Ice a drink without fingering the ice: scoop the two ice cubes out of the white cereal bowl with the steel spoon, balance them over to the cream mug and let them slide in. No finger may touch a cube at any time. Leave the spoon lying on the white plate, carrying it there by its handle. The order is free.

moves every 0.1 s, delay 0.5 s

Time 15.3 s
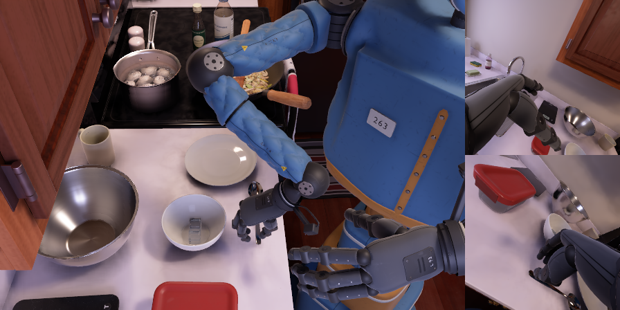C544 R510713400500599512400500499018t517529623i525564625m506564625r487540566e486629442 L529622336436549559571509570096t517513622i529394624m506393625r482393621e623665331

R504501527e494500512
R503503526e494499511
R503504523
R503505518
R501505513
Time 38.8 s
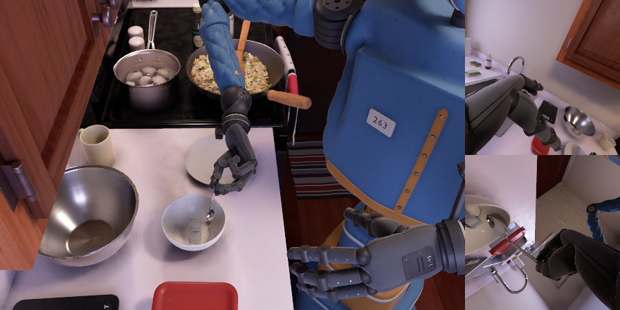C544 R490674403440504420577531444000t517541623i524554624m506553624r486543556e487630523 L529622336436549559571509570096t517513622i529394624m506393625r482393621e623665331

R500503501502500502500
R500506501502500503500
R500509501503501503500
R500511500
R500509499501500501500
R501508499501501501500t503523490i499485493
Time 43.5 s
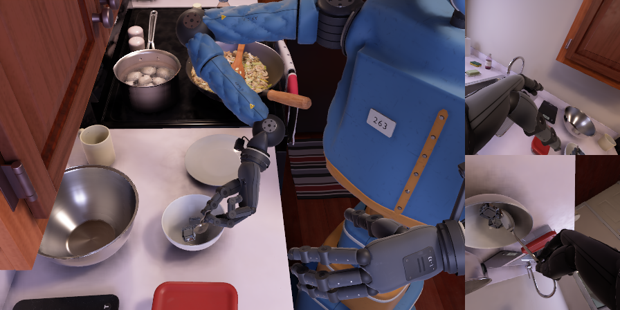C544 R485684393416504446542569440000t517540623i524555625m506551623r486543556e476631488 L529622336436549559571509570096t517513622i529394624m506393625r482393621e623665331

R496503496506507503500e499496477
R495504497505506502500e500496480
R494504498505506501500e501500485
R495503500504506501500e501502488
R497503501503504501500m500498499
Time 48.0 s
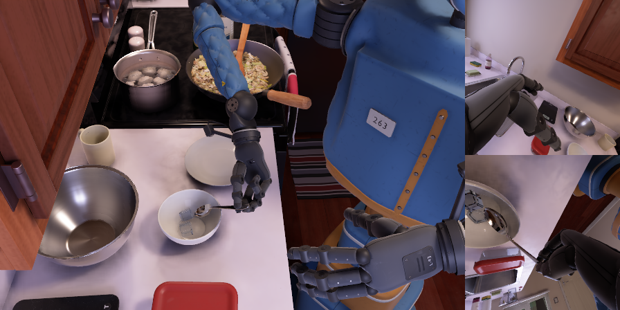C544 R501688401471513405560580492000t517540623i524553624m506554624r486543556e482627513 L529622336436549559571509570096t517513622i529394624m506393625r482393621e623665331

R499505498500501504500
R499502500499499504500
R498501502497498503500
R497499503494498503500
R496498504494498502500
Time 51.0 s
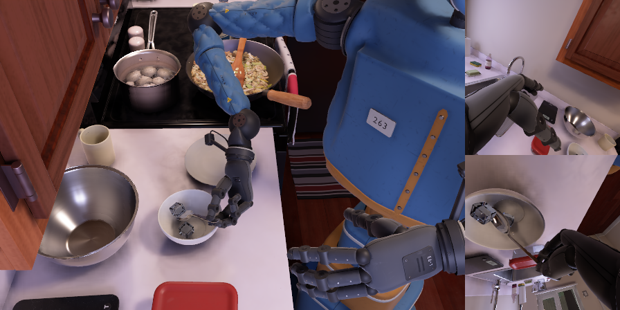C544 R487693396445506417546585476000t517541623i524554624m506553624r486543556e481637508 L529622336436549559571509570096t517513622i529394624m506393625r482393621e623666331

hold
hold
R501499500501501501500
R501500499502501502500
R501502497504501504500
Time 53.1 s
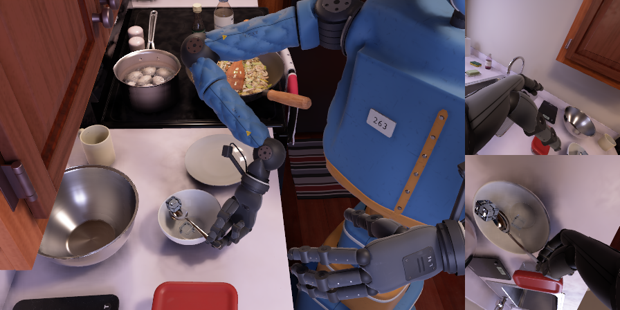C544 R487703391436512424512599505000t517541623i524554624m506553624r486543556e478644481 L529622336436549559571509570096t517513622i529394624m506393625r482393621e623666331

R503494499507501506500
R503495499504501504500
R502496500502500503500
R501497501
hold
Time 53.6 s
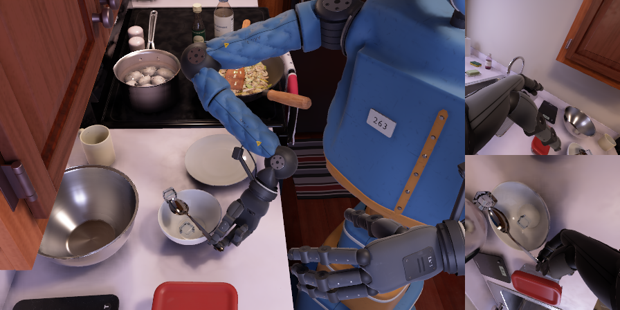C544 R488703390435514426498598521000t517541623i524554624m506553624r486543556e479644471 L529622336436549559571509570096t517513622i529394624m506393625r482393621e623666331

hold
hold
R501497499499501499500
R500494498497501497500
R500489496493502495500
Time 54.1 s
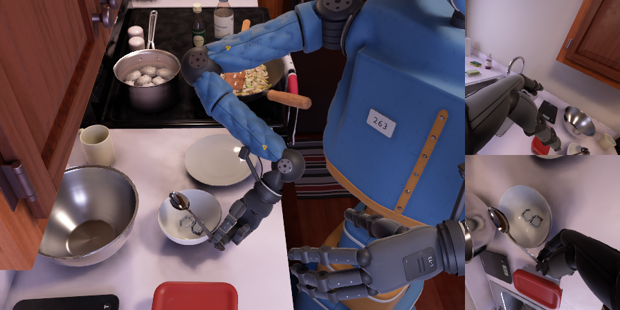C544 R489701389433515427490595528000t517540623i524554624m506553624r486543556e480643466 L529622336436549559571509570096t517513622i529394624m506393625r482393621e623666331

R499485495490503493500
R499482493488504491500
R499479492487505490500
R498479492486505489500
R498481493485505490500
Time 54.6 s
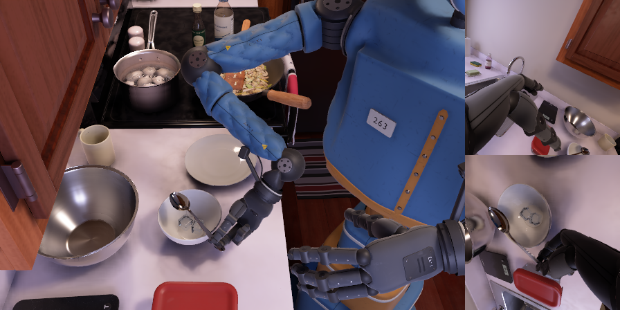C544 R489700389433515427493596526000t517541623i524554624m506553624r486543556e480643467 L529622336436549559571509570096t517513622i529394624m506393625r482393621e623666331

R497484495485505491500
R496488497485506491500
R494490500485506492500
R494492502485506492500
R494493502484507492500
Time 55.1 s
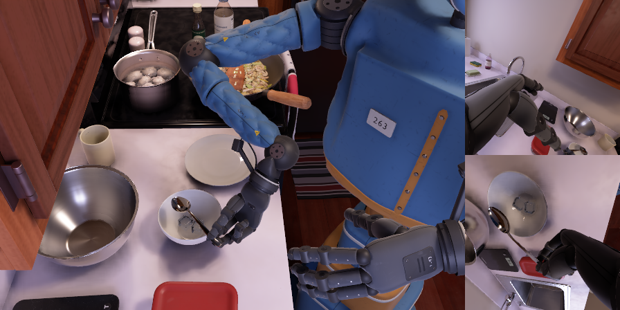C544 R488691384429511430512599504000t517541623i524554624m506553624r486543556e478641472 L529622336436549559571509570096t517513622i529394624m506393625r482393621e623666331

R494493502484507493500
R494493502484506493500
R494493502485506493500
R495494501486506494500
R496495501488505495500
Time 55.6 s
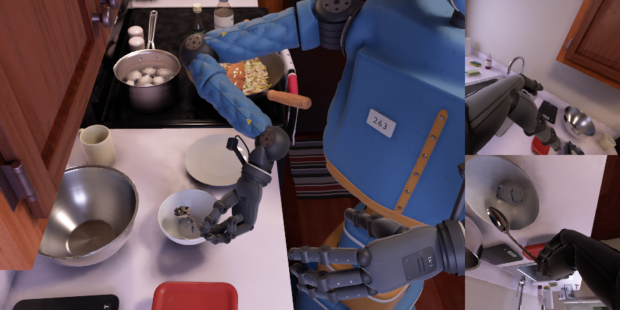C544 R484684383422504438528591470000t517540623i524554624m506553624r486543556e478644482 L529622336436549559571509570096t517513622i529394624m506393625r482393621e623666331

R497496501492504496500
R498496501495502497500
hold
hold
hold
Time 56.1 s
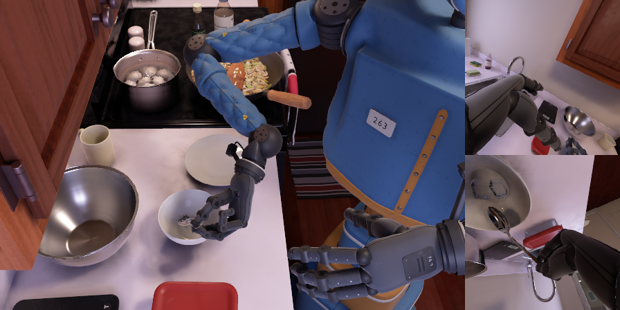C544 R480681384415498447533576445000t517540623i524554624m506553624r486543556e480648487 L529622336436549559571509570096t517513622i529394624m506393625r482393621e623666331

R501501500500501501500
R500504499499503501500
R499508498499504501500e501505491
R499510498500504501500
R500512499501503501500
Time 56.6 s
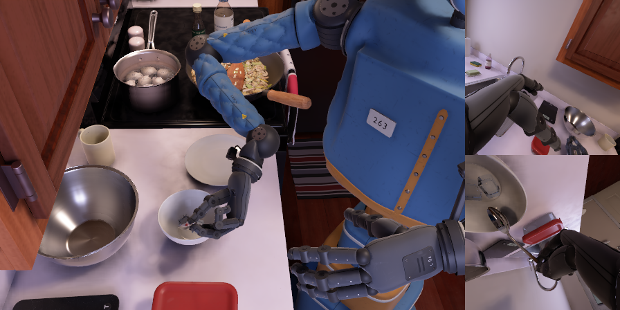C544 R479680384413498450535569437000t517540623i524554624m506553624r486543556e480649489 L529622336436549559571509570096t517513622i529394624m506393625r482393621e623666331

R501513500502502501500
R501510501504501502500
R502508502505500502500
R503506504506498502500
R505504505506497502500
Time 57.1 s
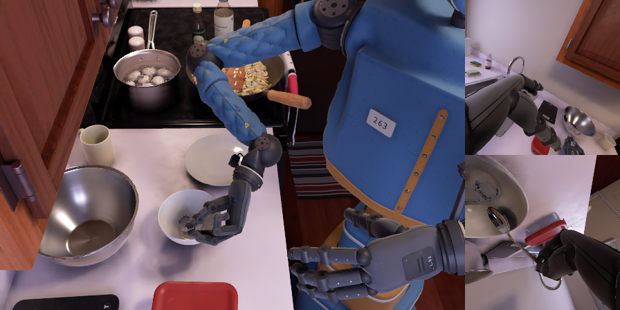C544 R478685383411496455530570435000t517540623i524554624m506553624r486543556e481651486 L529622336436549559571509570096t517513622i529394624m506393625r482393621e623665331

R506503505505496501500
R506503506504495501500
R506502506503495502500
R506502506503495502500
R505501507502495501500
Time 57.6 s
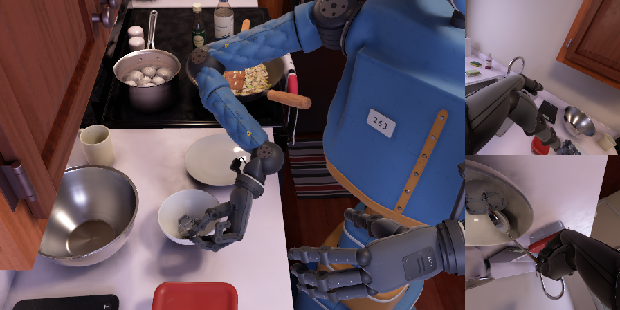C544 R479690384411497454528576441000t517540623i524554624m506553624r486543556e482653484 L529622336436549559571509570096t517513622i529394624m506393625r482393621e623666331

R504501509501495501500
R504501510501495502500
R504501509501496502500
R503499506500497501500
R502499504
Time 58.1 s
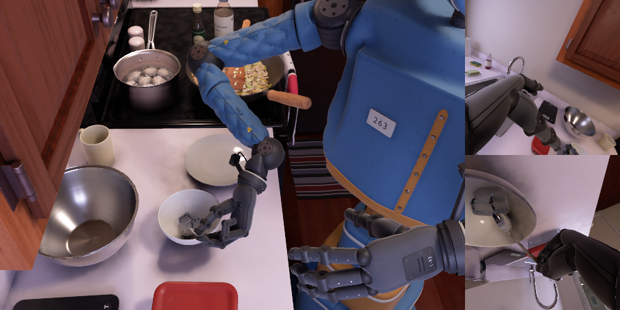C544 R482692387416498446531580449000t517540623i524554624m506552624r486543556e481652487 L529622336436549559571509570096t517513622i529394624m506393625r482393621e623666331

hold
hold
hold
R500499501500500500500
R500497499
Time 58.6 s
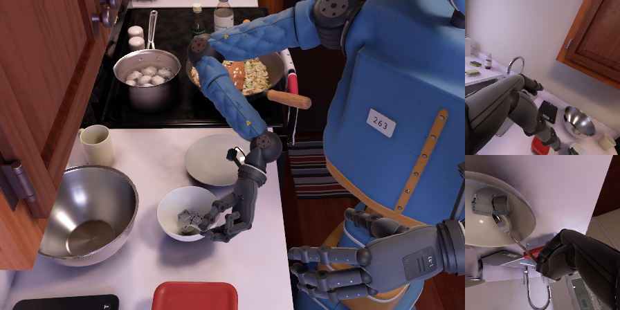C544 R484692390420496440533581452000t517540623i524554624m506552624r486543556e481650492 L529622336436549559571509570096t517513622i529394624m506393625r482393621e623666331

R499495497499501499500
R498493495497501498500
R497492497496501497500
R497492501494501496500
R497492505492502496500
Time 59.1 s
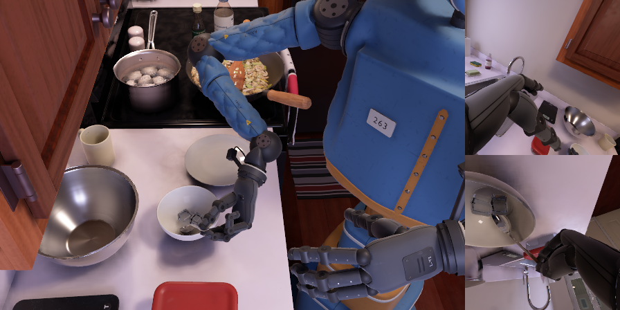C544 R483692390420497439533581452000t517540623i524554624m506552624r486543556e481650493 L529622336436549559571509570096t517513622i529394624m506393625r482393621e623666331

R496491507492502496500
R496491508491502496500
R495491509491502496500t503522491i499483492m500492496
R495492509491502496500
R495492508491502496500
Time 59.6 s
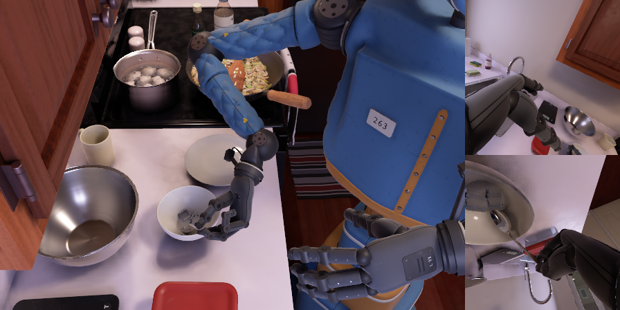C544 R482690389419496442536575445000t517540623i524554624m506553624r486543556e481650494 L529622336436549559571509570096t517513622i529394624m506393625r482393621e623665331

R495492509491502496500
R496491509491501496500
R496491508491501496500
R497492507492502497500
R497494506494502498500
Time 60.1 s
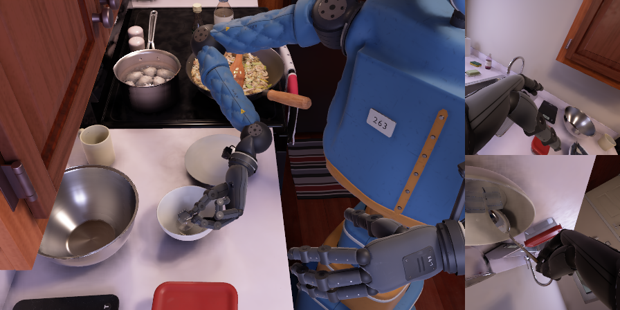C544 R478686393416494446539561432000t517540623i524554624m506553624r486543556e483649502 L529622336436549559571509570096t517513622i529394624m506393625r482393621e623666331

R499496504496501498500
hold
hold
hold
R501499501499500500500
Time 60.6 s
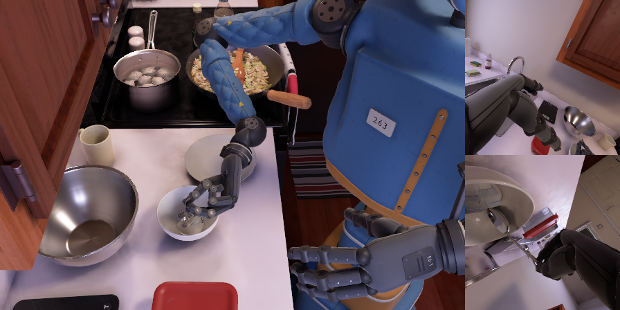C544 R476682398414492450541547422000t517540623i524554624m506553624r486543556e485648509 L529622336436549559571509570096t517513622i529394624m506393625r482393621e623666331

R500499503
R499499505498501499500
R500499505497502499500
R500499506497503500500
R500499506497503500500
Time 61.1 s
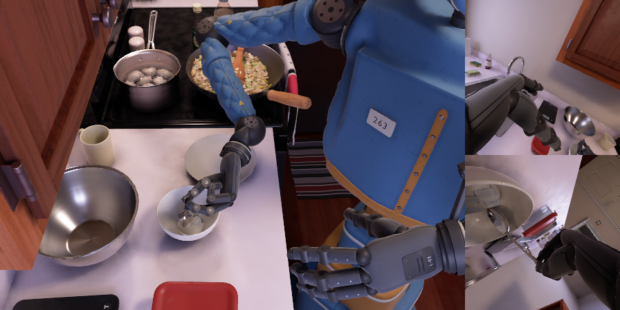C544 R475681398414491450541544420000t517540623i524553624m506553624r486543556e485648510 L529622336436549559571509570096t517513622i529394624m506393625r482393621e623665331

R499499507497503500500
R499498507497503499500
R500498507498502499500
R500498507498501500500
R500498508498499500500
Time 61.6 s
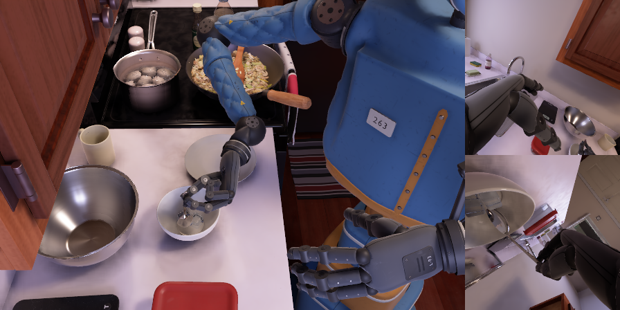C544 R474681401412490454539540417000t517540623i524553624m506553624r486543556e486649512 L529622336436549559571509570096t517513622i529394624m506393625r482393621e623665331

R501498508498496499500
R501498508498495499500
R501498508499495500500
R501498508499495500500
R502499507500495500500
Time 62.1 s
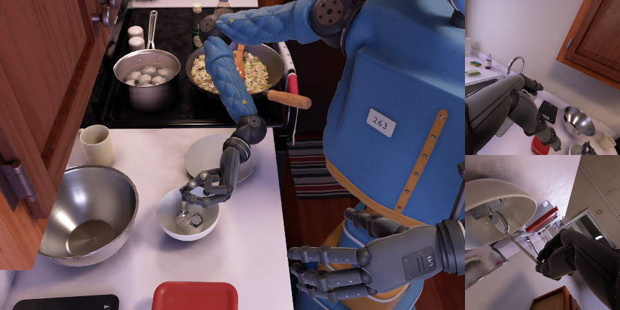C544 R473681405410489457537535414000t517540623i524554624m506553624r486543556e487649514 L529622336436549559571509570096t517513622i529394624m506393625r482393621e623665331

R502499504502495501500
R503499501504496502500
R504499498506497503500
R504499496507497504500t503523490m500494497
R504499496505497503500
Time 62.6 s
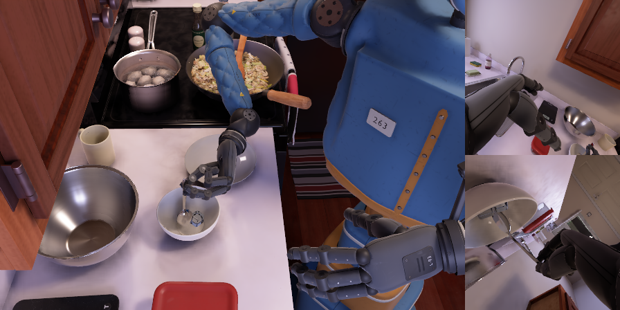C544 R474681408415489449545532417000t517540623i524554624m506552624r486543556e489644520 L529622336436549559571509570096t517513622i529394624m506393625r482393621e623666331

R503499498503498502500
hold
R501498500501500501500
hold
hold
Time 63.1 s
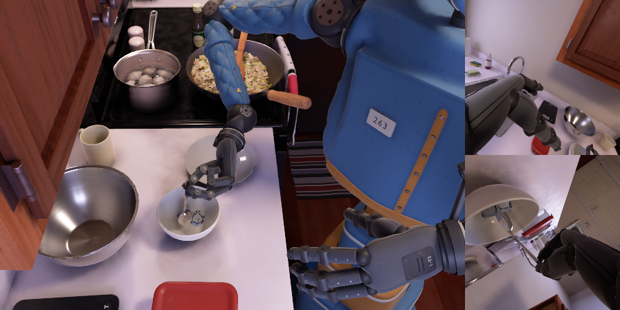C544 R475681407419490443549541423000t517540623i524554624m506552624r486543556e489642522 L529622336436549559571509570096t517513622i529394624m506393625r482393621e623666331

hold
R502499500501500500500
R503499499502500501500
R503499498504500502500
R504500497505501502500
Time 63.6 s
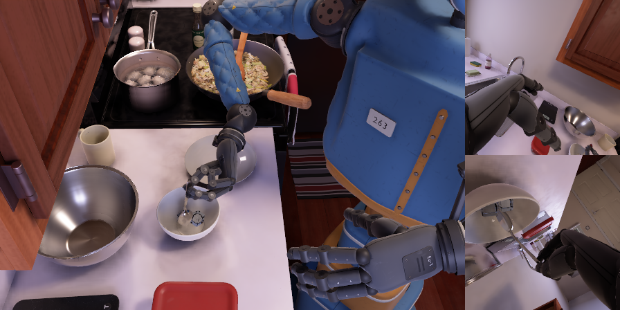C544 R475681407420490441549544425000t517540623i524554624m506552624r486543556e488641521 L529622336436549559571509570096t517513622i529394624m506393625r482393621e623665331

R504500496505501502500
R504500496505500502500
R505500496506500502500e495499490
R505500496506500503500
R505501496505500503500
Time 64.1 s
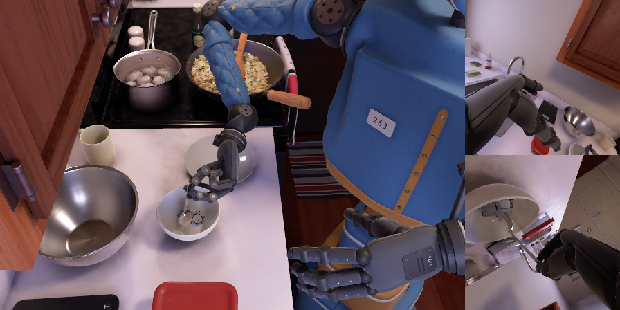C544 R476681406420491441548547426000t517540623i524554624m506552624r486543556e488642521 L529622336436549559571509570096t517513622i529394624m506393625r482393621e623666331

R505502496505499502500
R504502496505499502500m500496498
R504502497505499503500
R505502497504499503500
R505502497504499503500
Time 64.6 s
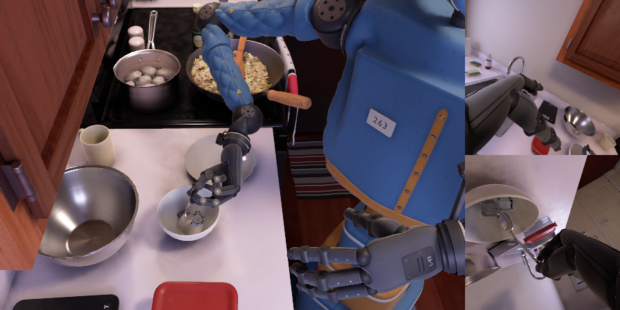C544 R478682403420493441546556431000t517540623i524554624m506551624r486543556e486642516 L529622336436549559571509570096t517513622i529394624m506393625r482393621e623665331

R504502497505499503500
R504502497505499503500
R504502497505500502500
R505502497505500502500
R505502496504499503500
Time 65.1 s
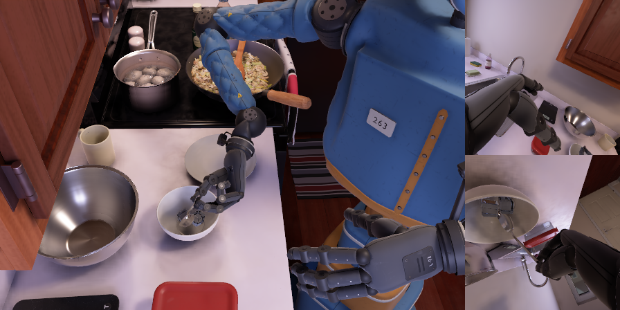C544 R480684401421494439545564437000t517540623i524555624m506551624r486543556e485643513 L529622336436549559571509570096t517513622i529394624m506393625r482393621e623665331

R504502496504499503500
R504502497505499502500
R504501498505499502500
R503501498503499502500
R502500499502500502500
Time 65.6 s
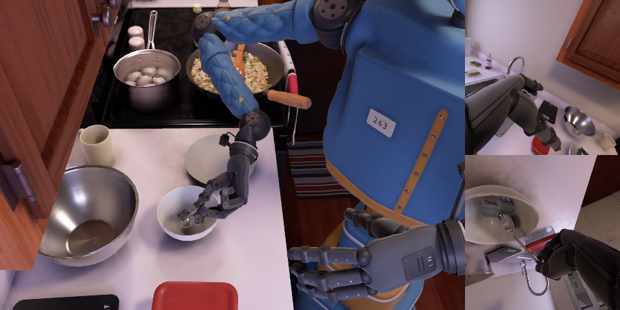C544 R482686399422496437542571443000t517540623i524555624m506551624r486543556e483644509 L529622336436549559571509570096t517513622i529394624m506393625r482393621e623665331

hold
hold
hold
hold
hold
